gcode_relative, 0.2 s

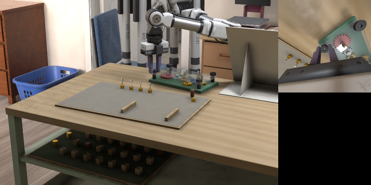R 584 -276 58, 0 0 -100, -13 99 0, 25. Base. Camera 2338 -993 604, -89 33 -32, 35 94 -1

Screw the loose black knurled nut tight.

G91 G1 X0.0 Y0.0 Z0.0 A0.0 B0.0 C-22.6 S0.1
